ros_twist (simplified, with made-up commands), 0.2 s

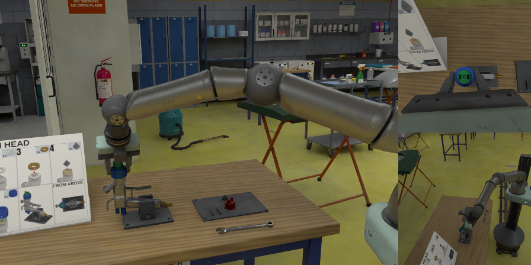R 780 -223 1022, 19 -46 -87, -93 -38 0, 45. Base. Camera 490 720 1383, 5 -96 -26, -100 -5 -2

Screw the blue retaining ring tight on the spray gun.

twist: {linear: {x: -0.003, y: 0.004, z: 0.000}, angular: {x: 0.00, y: 0.00, z: -0.78}}
gripper: {position: 0.035}
cmd_vel: {linear: {x: 0.000, y: 0.000}, angular: {z: 0.00}}
